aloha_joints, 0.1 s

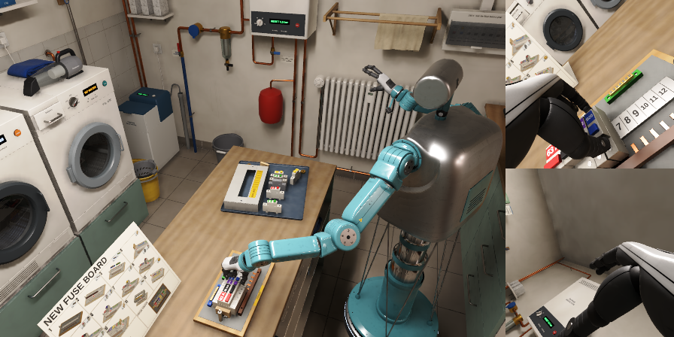R joints 38 61 -35 135 -29 -50 63, 529 -257 1294, 97 -11 -22, 25 32 91, 96, tips 15 -12 123, 21 106 124, 4 106 125. L joints -4 53 58 52 55 -66 -39, 247 788 933, 1 -1 -100, -88 -48 0, 25, tips 15 -18 124, 14 -76 125, 5 -40 64. Torso joints 387. Base. Camera -467 1245 2014, 64 -50 -58, -63 -78 -3
[-0.068, 0.919, 1.018, 0.912, 0.968, -1.160, -0.677, 0.26, 0.015, -0.018, 0.124, 0.014, -0.076, 0.125, 0.005, -0.040, 0.064, 0.660, 1.071, -0.605, 2.363, -0.504, -0.867, 1.098, 1.00, 0.015, -0.012, 0.123, 0.021, 0.106, 0.124, 0.004, 0.106, 0.125, 0.387, 0.000, 0.000, 0.000]

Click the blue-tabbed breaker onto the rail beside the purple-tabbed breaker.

[-0.097, 0.935, 1.047, 0.976, 0.966, -1.215, -0.632, 0.28, 0.015, -0.016, 0.124, 0.014, -0.077, 0.125, 0.005, -0.040, 0.064, 0.658, 1.072, -0.604, 2.363, -0.506, -0.866, 1.100, 1.00, 0.015, -0.012, 0.123, 0.021, 0.106, 0.124, 0.004, 0.106, 0.125, 0.387, 0.000, 0.000, 0.000]
